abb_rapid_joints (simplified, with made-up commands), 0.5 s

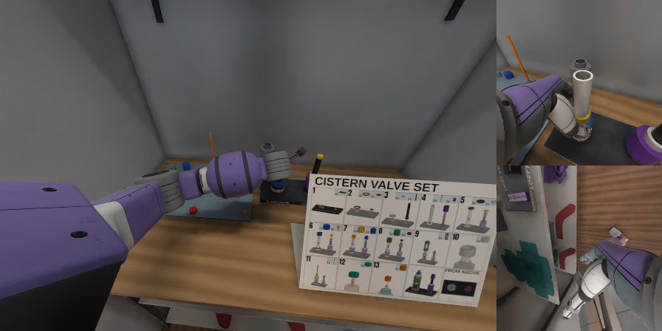R joints -22 30 -9 104 -101 43 -116, 140 -107 677, 11 99 -12, 17 -14 -97, 96, tips 15 -12 123, 21 106 124, 4 106 125, -13 107 122. L joints 73 41 -56 100 13 -88 123, 623 233 922, 50 -21 -84, -39 -92 0, 48, tips 15 -15 125, 24 -77 126, 6 -78 126, -10 -40 67. Torso joints 440. Base. Head 35 37. Camera 154 50 1337, 65 45 -61, 57 -82 0
T_ROB_R: MoveAbsJ [-22.0,29.6,-8.8,104.4,-100.7,42.7,-116.3], v10, fine, tool0;
T_ROB_R: g_MoveTo 96.0;
T_ROB_R: Set_thumb [15.0,-12.1,123.1];
T_ROB_R: Set_index [21.1,105.7,124.2];
T_ROB_R: Set_middle [4.0,106.4,125.3];
T_ROB_R: Set_ring [-12.5,106.7,121.6];
T_ROB_L: MoveAbsJ [73.1,40.7,-55.6,100.3,13.3,-87.9,123.5], v10, fine, tool0;
T_ROB_L: g_MoveTo 48.0;
T_ROB_L: Set_thumb [15.2,-14.6,124.6];
T_ROB_L: Set_index [23.5,-77.4,125.7];
T_ROB_L: Set_middle [6.1,-77.8,125.8];
T_ROB_L: Set_ring [-9.8,-39.7,66.5];
Set_torso [439.6];
Set_base [0.0,0.0,0.0];
Set_head [34.9,37.4];

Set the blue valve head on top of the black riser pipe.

T_ROB_R: Set_thumb [14.9,-12.0,123.1];
T_ROB_R: Set_index [21.1,105.6,124.3];
T_ROB_R: Set_middle [3.9,106.3,125.3];
T_ROB_R: Set_ring [-12.6,106.7,121.6];
T_ROB_L: MoveAbsJ [74.7,40.9,-54.2,102.1,15.0,-90.6,121.9], v50, fine, tool0;
T_ROB_L: g_MoveTo 38.6;
T_ROB_L: Set_thumb [15.3,-20.0,124.1];
T_ROB_L: Set_index [23.5,-74.7,125.2];
T_ROB_L: Set_middle [6.0,-75.5,124.8];
T_ROB_L: Set_ring [-9.8,-40.2,65.6];
Set_base [0.0,-0.1,0.0];
